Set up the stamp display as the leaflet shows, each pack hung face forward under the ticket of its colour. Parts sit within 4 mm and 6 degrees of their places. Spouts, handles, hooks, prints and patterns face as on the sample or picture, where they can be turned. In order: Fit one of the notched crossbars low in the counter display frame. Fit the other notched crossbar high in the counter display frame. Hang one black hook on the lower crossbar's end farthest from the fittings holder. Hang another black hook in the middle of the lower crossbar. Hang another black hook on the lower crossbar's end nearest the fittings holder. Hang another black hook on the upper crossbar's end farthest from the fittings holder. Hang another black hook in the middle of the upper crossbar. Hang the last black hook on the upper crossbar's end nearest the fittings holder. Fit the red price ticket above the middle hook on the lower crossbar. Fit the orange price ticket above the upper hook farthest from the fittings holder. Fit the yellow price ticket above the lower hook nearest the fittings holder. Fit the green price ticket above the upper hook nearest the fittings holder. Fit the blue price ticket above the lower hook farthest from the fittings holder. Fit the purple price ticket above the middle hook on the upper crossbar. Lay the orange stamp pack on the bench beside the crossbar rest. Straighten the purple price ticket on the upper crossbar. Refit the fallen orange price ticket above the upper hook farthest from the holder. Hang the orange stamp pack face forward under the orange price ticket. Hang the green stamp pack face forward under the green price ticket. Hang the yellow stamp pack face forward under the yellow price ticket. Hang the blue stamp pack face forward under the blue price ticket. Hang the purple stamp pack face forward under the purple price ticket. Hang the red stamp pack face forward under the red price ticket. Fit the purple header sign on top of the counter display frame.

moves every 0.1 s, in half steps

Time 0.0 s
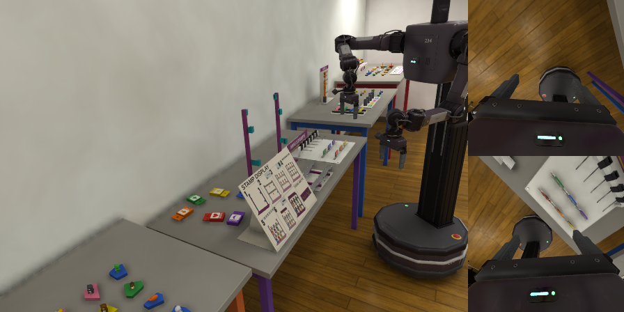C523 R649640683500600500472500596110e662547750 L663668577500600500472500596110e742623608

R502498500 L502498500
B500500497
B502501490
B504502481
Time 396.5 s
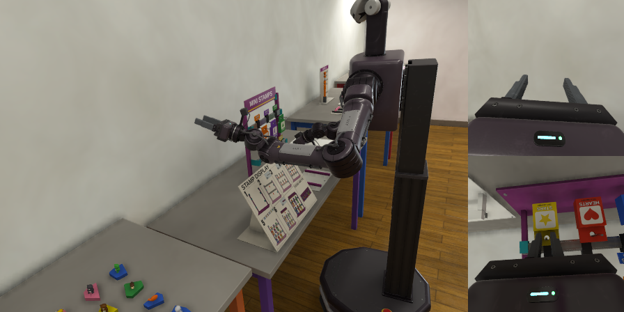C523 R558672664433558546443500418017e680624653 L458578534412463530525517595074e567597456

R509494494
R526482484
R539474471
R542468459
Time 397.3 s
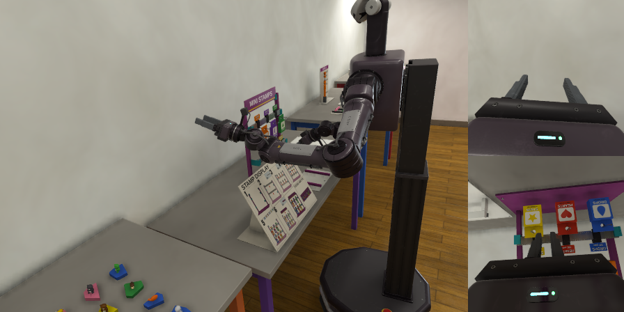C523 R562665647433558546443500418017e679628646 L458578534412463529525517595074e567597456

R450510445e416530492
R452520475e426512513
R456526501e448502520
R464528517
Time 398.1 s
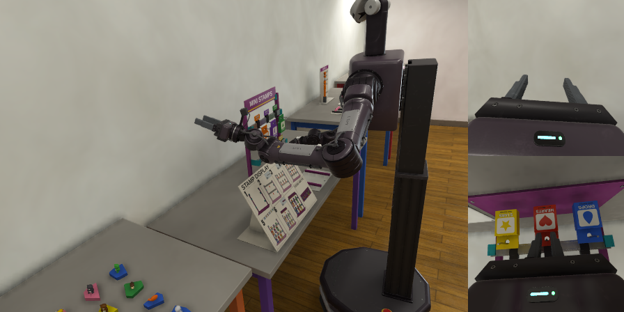C523 R547672643433558546443500418017e662632648 L458578534412463530525517595074e567597456

hold
R502498501e489494517
R501498498e473480544
Re461470558
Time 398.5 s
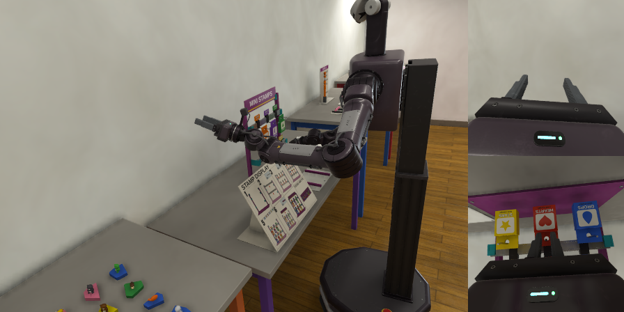C523 R547672642433558546443500418017e659630652 L458578534412463529525517595074e567597456

Re459466557
Re458464551
Re458460549
Re458460544
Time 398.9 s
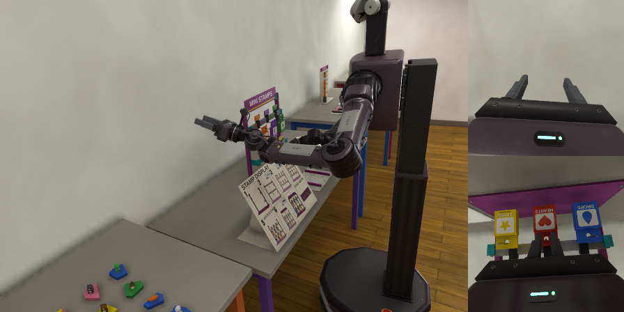C523 R547672642433558546443500418017e650622664 L458578534412463529525517595074e567597456

Re457460539
Re459458535
Re460458531
Re460458526
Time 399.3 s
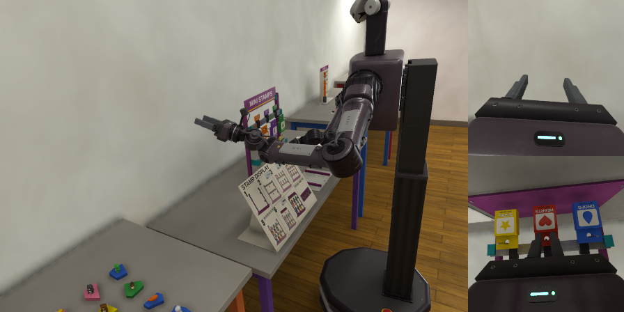C523 R547672642433558546443500418017e640613671 L458578534412463530525517595074e567597456

Re462456525
Re464456521
Re469460518
Re471460514
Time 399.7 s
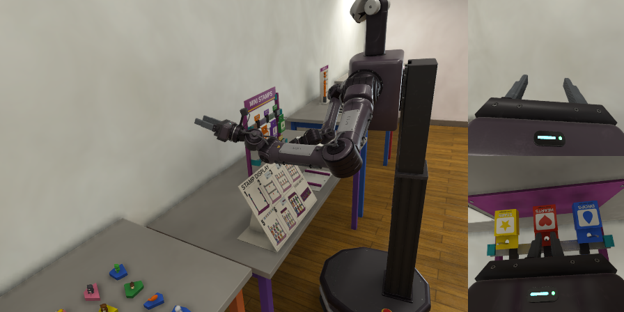C523 R547672643433558546443500418017e631603676 L458578534412463529525517595074e567597456

Re474460514
Re476462510
Re480466508
Re484470506
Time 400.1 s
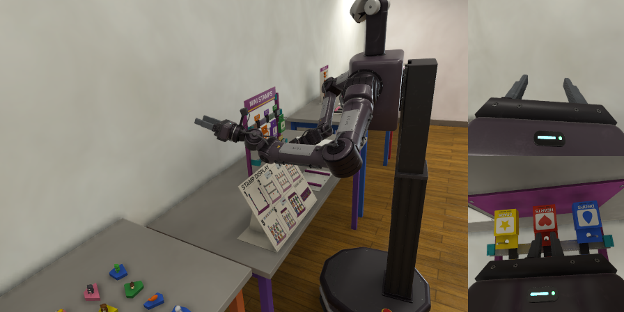C523 R547672642433558546443500418017e624594678 L458578534412463530525517595074e567597456

R504500501e487472505
Re488474504
Re486476503
Re487478501
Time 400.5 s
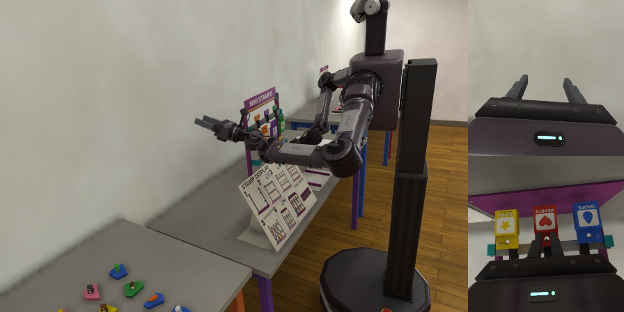C523 R547672642433558546443500418017e620587679 L458578534412463529525517595074e567597456

R502498501e490484500
R498498503e499494502
R494498506e508504503
R493500507
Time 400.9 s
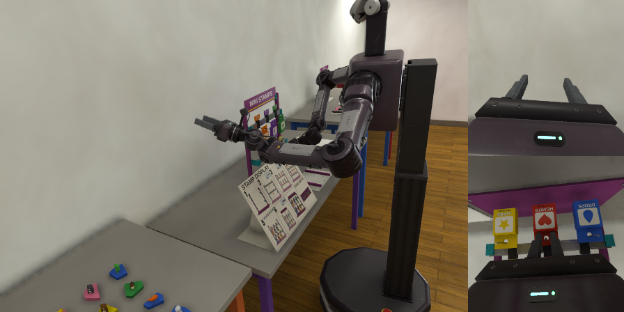C523 R546672643433558546443500418017e618584679 L458578534412463529525517595074e567597456

R494500508
R496498507
R498498503
R499500502
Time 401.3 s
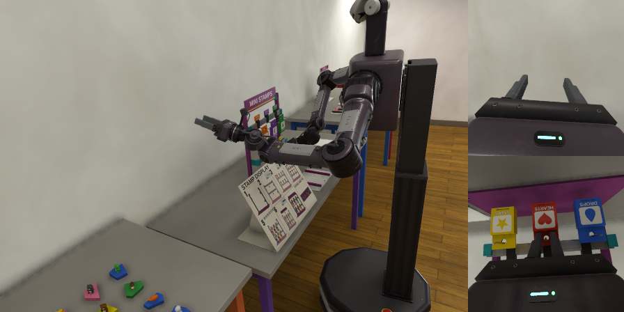C523 R544672644433558546443500418017e619585679 L458578534412463530525517595074e567597456

R504498501
R519488489
R535476477
R541468465
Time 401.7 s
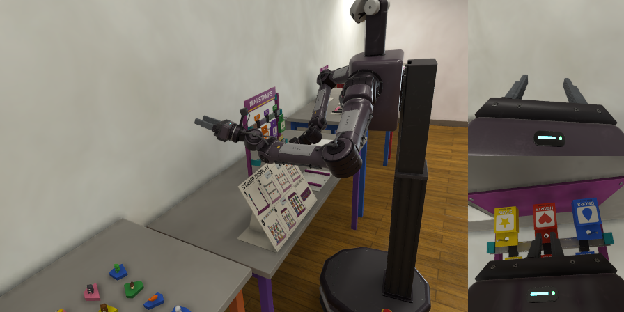C523 R547671643433558546443500418017e619583679 L457578534412463530525517595074e567597456

R536468454
R508480442
R477492431
R459500429
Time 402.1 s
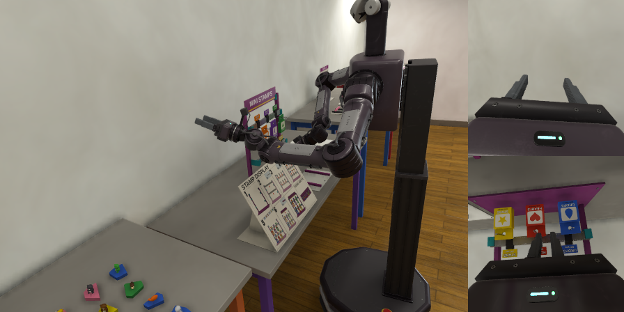C523 R549665629433558546443500418017e616588676 L458578534412463529525517595074e567597456

R453506434
R452516460500498500500
R453524490
R461526512
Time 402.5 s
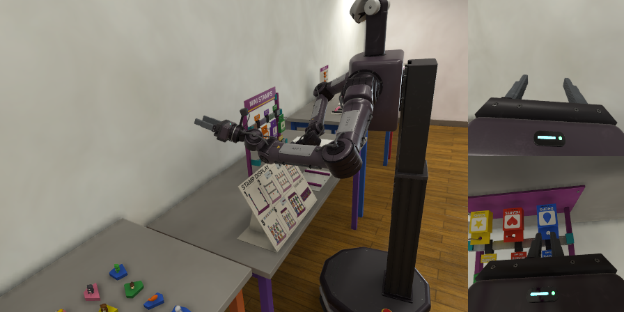C523 R538669620433558546443500418017e611599668 L457578534412463529525517595074e567597456

R470524519
R484514513
hold
hold
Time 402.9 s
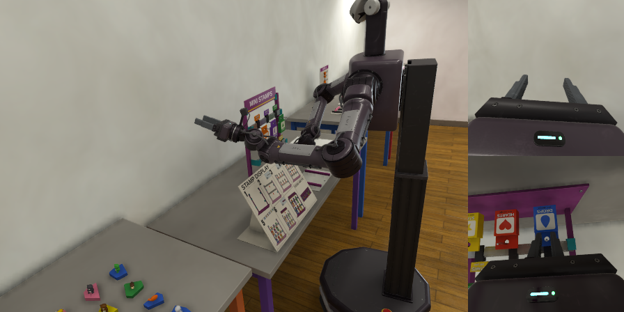C523 R533672623433558546444500417017e611600667 L458578534412463530525517595074e567597456

hold
R497498505
R490498508
R492498509
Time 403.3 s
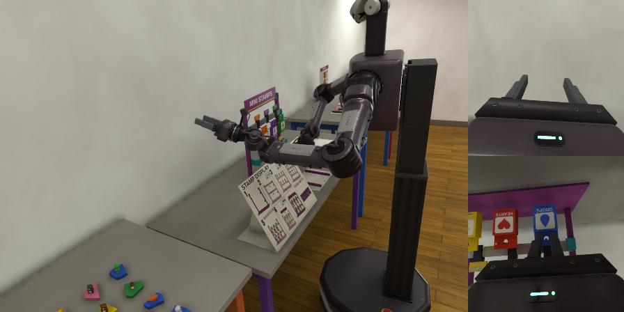C523 R532672623433558546444500417017e611600667 L458578534412463530525517595074e567597456

R494498506
R497498505
R498500503
R501500503
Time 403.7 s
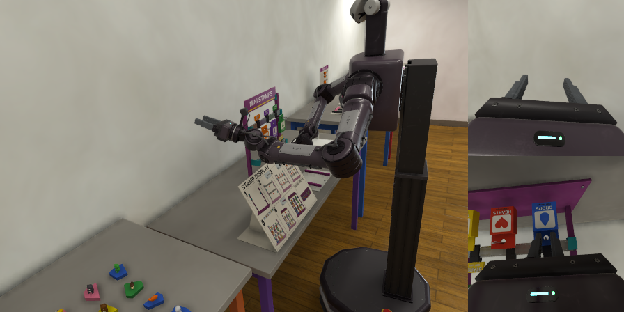C523 R531672624433558546444500417017e612600667 L458578534412463529525517595074e567597456

R503496499
R513484495
R522470488
R516452491
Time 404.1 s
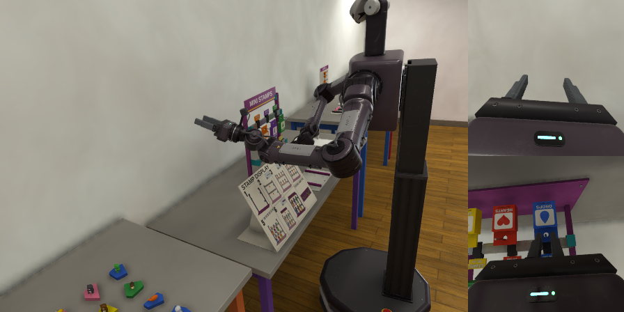C523 R533669623433558546444500417017e612599668 L457578534412463530525517595074e567597456

R502440501
R489448512
R482464517
R487482513
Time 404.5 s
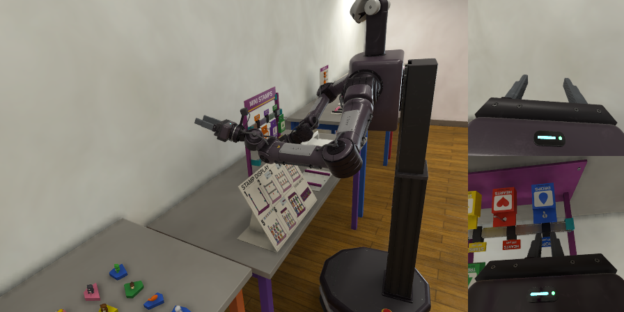C523 R531658624433558546444500417017e617601671 L458578534412463530525517595074e567597456

R497494505
hold
hold
hold
hold
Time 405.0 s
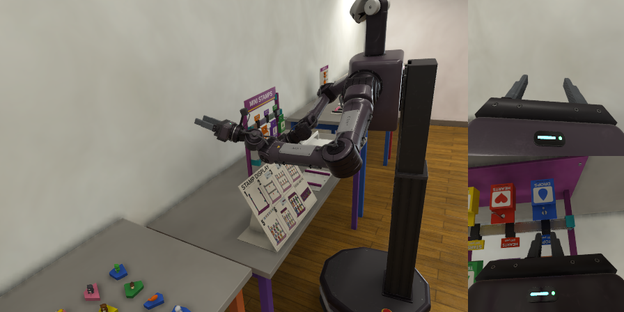C523 R530658625433558546444500417017e617601671 L458578534412463529525517595074e567597456

R486494510506500509500
R472488520510500517500
R471486521510500517500
R479490517508500513500
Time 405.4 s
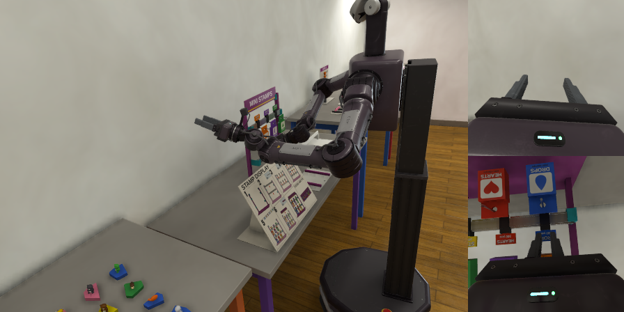C523 R525656628428549549444500417017e610592670 L457578534412463529525517595074e567597456

R488492514
R494496508
R498498506
hold
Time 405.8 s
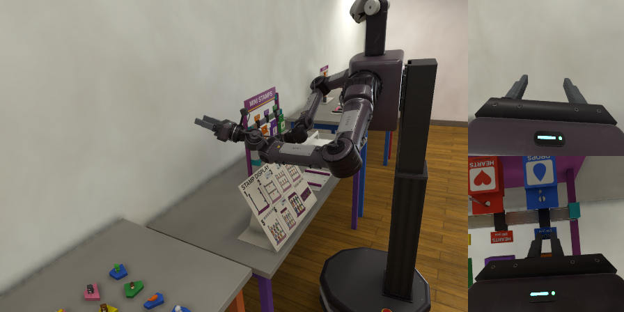C523 R522655630426546550444500417017e608590670 L458578534412463530525517595074e567597456

hold
R502500501
hold
hold
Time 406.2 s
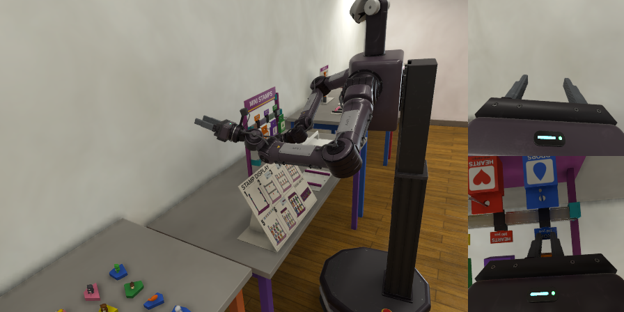C523 R522655630427546550444500417017e608590670 L458578534412463530525517595074e567597456

hold
hold
hold
R504498501
R506498499
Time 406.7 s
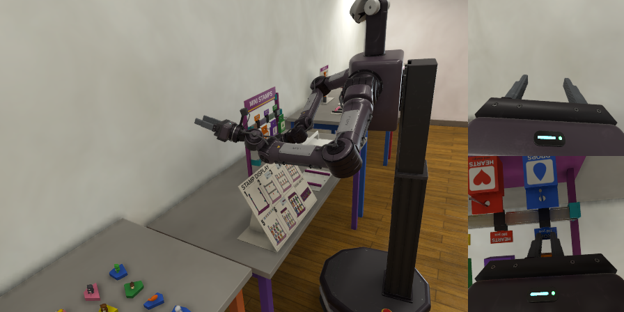C523 R522655630427546550444500417017e608590670 L458578534412463530525517595074e567597456

hold
R506498499
hold
R507500497
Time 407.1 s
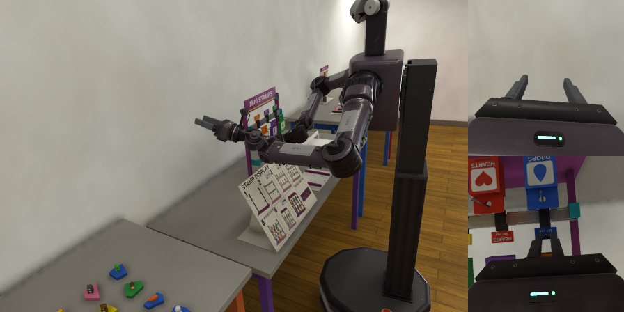C523 R523655630427546550444500417017e608590670 L458578534412463530525517595074e567597456

R511500495
R517506490
R523512487
R527514485
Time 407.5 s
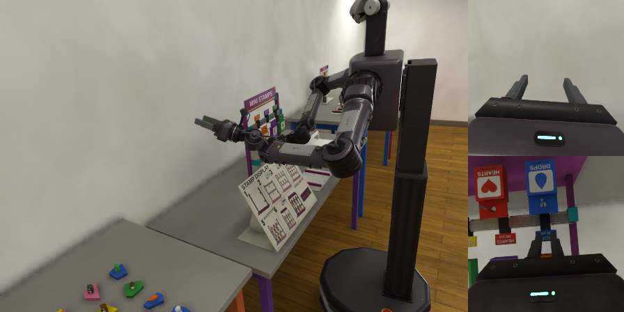C523 R526657628427546550444500417017e607589669 L458578534412463530525517595074e567597456

R524510485
R516506491
hold
hold
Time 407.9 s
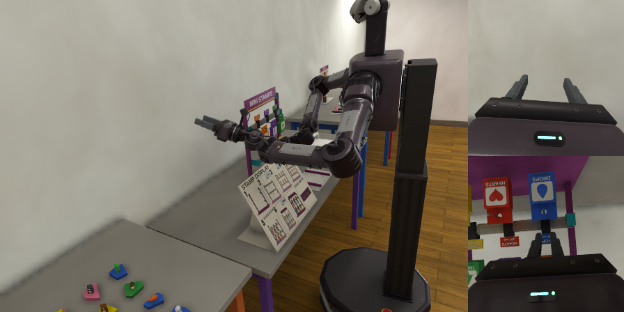C523 R529658625426546550444500417017e605589668 L458578534412463530525517595074e567597456

R527496485500500500540
R550494473498498499540
R544494484493490496540
R531498504488484489540
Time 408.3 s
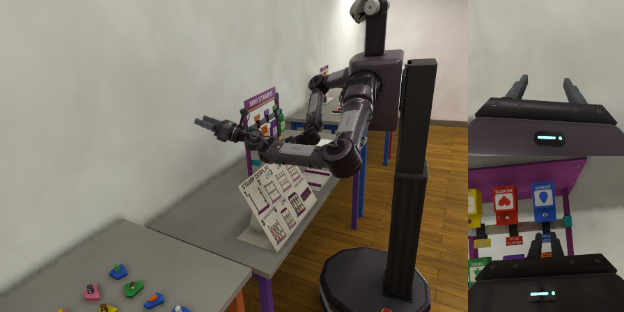C523 R536658622426548546447499415017e606587670 L458578534412463529525517595074e567597456

R521502519482480483540
R515502527481476482540e611520558
R514494526485472483529e616524547
R516488516492470480500e596524529
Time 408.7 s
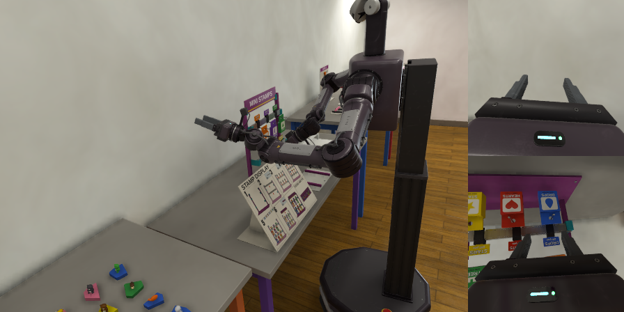C523 R539658626427563526462494408069e627590681 L458578534412463530525517595074e567597456

R519478501503472481500e557522509
R521470487517476482500
R518466476526480486500
R517462468531484490500e474574453
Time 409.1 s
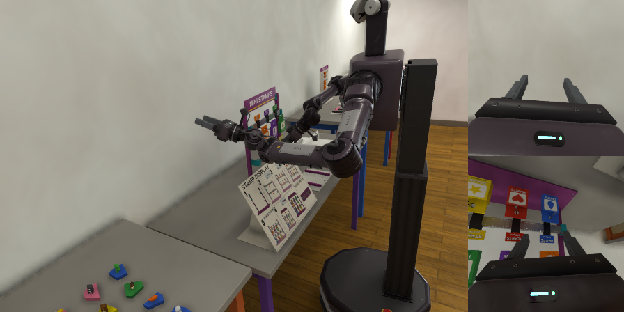C523 R543652624431570520480508402070e633595681 L458578534412463530525517595074e567597456

R520452463534490499500e487608431
R524444465532494510500e500602428
R525444481517502521500e485522480
R524450497501508530500
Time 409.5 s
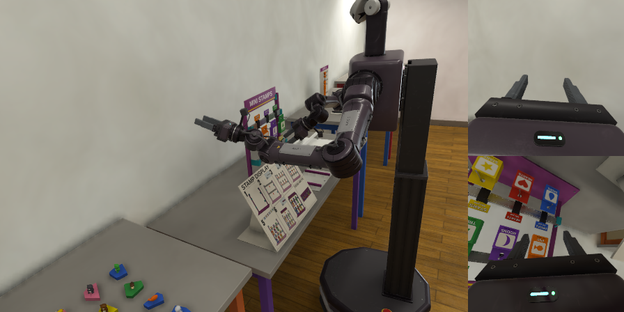C523 R548641617426561530483526405070e631611670 L458578534412463529525517595074e567597456

R520462513490510532500
R515474520483510532500
R516478523483512529500
R519476522482510527500
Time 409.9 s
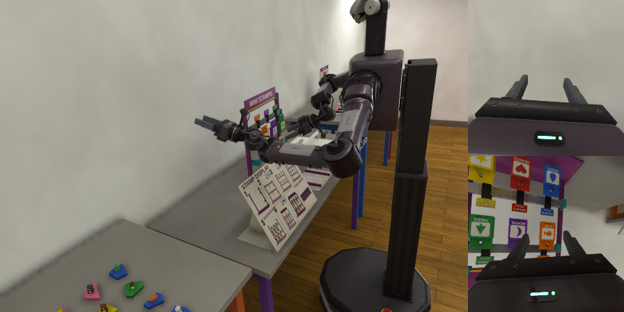C523 R551634621416545531471511405070e620588679 L457578534412463530525517595074e567597456

R520472521484508520500
R517468518489506512500
R513482513496504507500
hold
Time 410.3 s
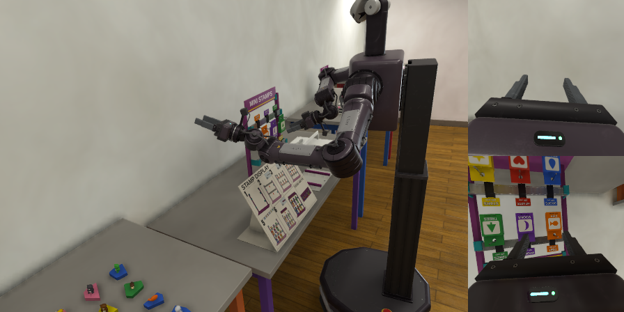C523 R554629625413538531467500406070e621581681 L458578534412463530525517595074e567597456

R501498498500500500500
hold
hold
hold
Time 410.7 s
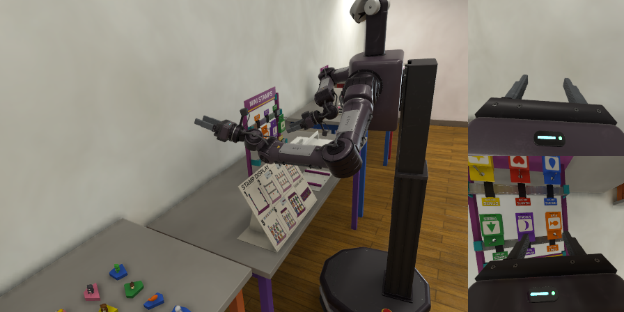C523 R554629625413538531467500406070e621582681 L457578534412463529525517595074e567597456

hold
R504498501
R504498501
hold
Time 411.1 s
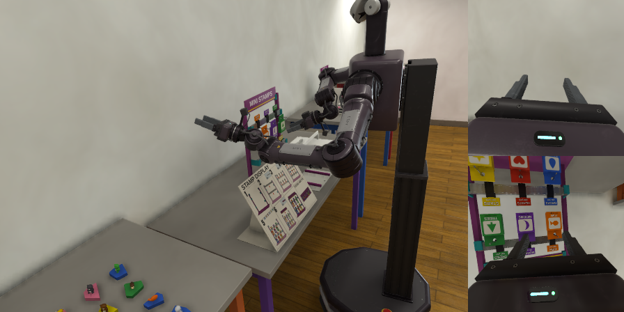C523 R554629625413538531467500406070e621582681 L458578534412463530525517595074e567597456

hold
hold
hold
hold
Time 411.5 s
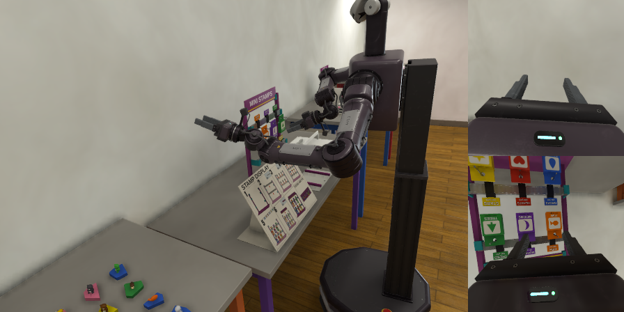C523 R554629625413538531467500406070e621582681 L458578534412463530525517595074e567597456

done
